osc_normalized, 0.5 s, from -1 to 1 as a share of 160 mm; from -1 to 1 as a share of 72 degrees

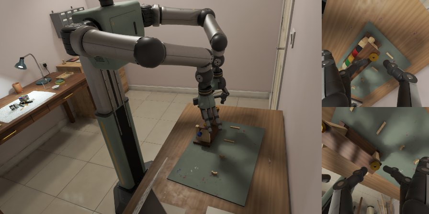R 506 -4 155, 0 1 -100, 67 -74 -1, 37, tips 0 -28 145, 23 101 131, 0 26 147, -23 99 132. L 510 154 165, 1 -1 -100, 79 61 0, 37, tips 0 28 145, 23 -100 131, 0 -27 146, -23 -103 129. Base. Camera 814 -811 762, -49 71 -51, 86 49 -15

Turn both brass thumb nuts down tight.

[0.001, 0.001, 0.001, 0.000, 0.000, 0.000, 0.42, 0.000, 0.000, 0.000, 0.000, 0.000, 0.000, 0.000, 0.000, 0.000, 0.000, 0.000, 0.000, -0.011, -0.008, -0.046, 0.012, 0.005, -0.007, 0.41, 0.000, 0.000, 0.000, 0.000, 0.000, 0.000, 0.000, 0.000, 0.000, 0.000, 0.000, 0.000, 0.000, 0.000, 0.000]
